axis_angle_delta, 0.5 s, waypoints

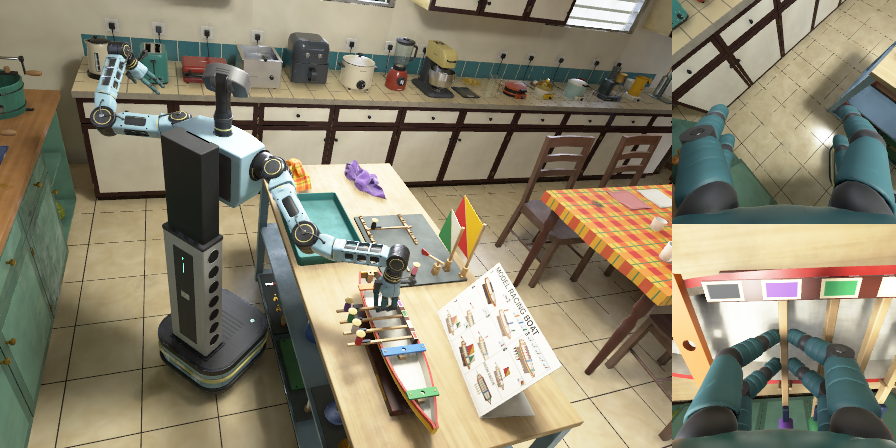R 11 -760 115, -1 0 -100, -70 -71 0, 4, tips 18 -10 131, 19 10 131, -19 10 131, -19 -9 131. L 230 613 396, 62 10 -78, 8 -99 -7, 112, tips 19 66 131, 19 -66 131, -19 -66 131, -19 66 131. Base. Camera -1044 -1022 1211, 73 34 -60, 52 -84 16

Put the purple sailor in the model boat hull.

right position: 0.0 -0.1 0.0; rotation: 0.44 -0.50 0.75 0.7; gripper: 2.2; thumb: 0.0 -0.8 0.0; index: 0.0 0.9 0.0; middle: 0.0 0.8 0.0; ring: 0.0 -1.0 -0.1
left position: 0.0 0.0 0.0
base: 0.0 0.0 0.0
